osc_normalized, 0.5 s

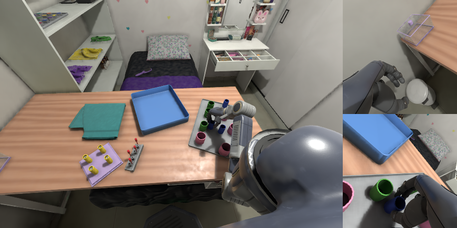R 421 -456 50, -1 0 -100, 100 1 -1, 25, tips 15 26 124, 24 66 126, 6 65 125, -10 40 64, -21 39 58. L 342 494 166, 0 0 -100, -61 -80 0, 29, tips 14 -25 124, 24 -69 125, 6 -69 125, -10 -40 66, -21 -39 60. Base. Head -26 49. Camera 102 -35 665, 59 -29 -75, -44 -90 0

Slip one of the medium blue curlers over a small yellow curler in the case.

[0.001, 0.002, 0.261, 0.000, 0.000, 0.000, 0.79, 0.002, -0.011, 0.007, 0.005, 0.000, 0.002, 0.001, 0.005, 0.008, 0.001, -0.001, -0.027, -0.001, 0.000, -0.022, 0.000, 0.000, 0.000, 0.000, 0.000, 0.000, 0.39, 0.000, 0.000, 0.000, 0.000, 0.000, 0.000, 0.000, 0.000, 0.000, 0.000, 0.000, 0.000, 0.000, 0.000, 0.000, 0.000, 0.000, 0.000, 0.000, 0.000]
